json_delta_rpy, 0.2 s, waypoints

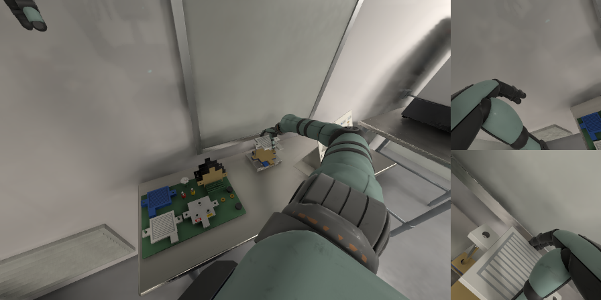R 355 -718 154, 4 5 -100, 93 -38 2, 81, tips 12 -19 99, 18 93 102, 4 93 104. L 424 -76 688, 0 0 -100, -100 0 0, 81, tips 13 10 103, 18 -89 104, 3 -90 105. Base. Head -46 41. Camera 52 -65 692, 52 -54 -66, -72 -70 0

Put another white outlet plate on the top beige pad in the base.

{"right": {"position": {"x": 0.0, "y": 0.1, "z": -3.8}, "thumb": {"thumb_x": -0.2, "thumb_y": 27.2, "thumb_z": 6.2}, "index": {"index_x": -1.0, "index_y": -24.6, "index_z": 4.8}, "middle": {"middle_x": -0.3, "middle_y": -13.6, "middle_z": 1.5}}, "left": {"position": {"x": -0.4, "y": 0.1, "z": 0.1}}, "base": {"forward": 0.1, "left": -0.1, "turn_left": 0.0}}
